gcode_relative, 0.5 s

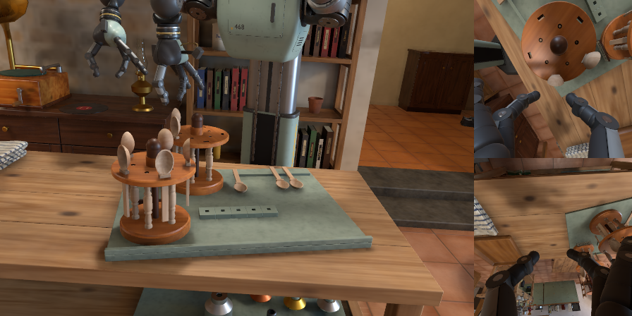R 520 -299 281, 38 20 -90, -41 91 3, 44, tips 0 -32 144, 23 103 129, 0 30 147, -23 103 129. L 539 -65 244, -4 5 -100, 100 -9 -4, 41, tips 0 30 145, 23 -102 129, 0 -29 146, -23 -102 130. Base. Camera 1376 484 451, -86 -36 -35, -41 91 6

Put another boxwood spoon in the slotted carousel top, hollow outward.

T1 G91 G1 X0.2 Y0.9 Z0.2 A0.0 B0.0 C0.0 S44.2
T2 G91 G1 X-37.6 Y110.0 Z6.4 A-3.3 B1.5 C-14.6 S35.3
T2 M100 (thumb) 0.0 -3.0 0.1
T2 M100 (middle) 0.0 5.2 -0.5
T2 M100 (ring) 0.0 0.9 0.7
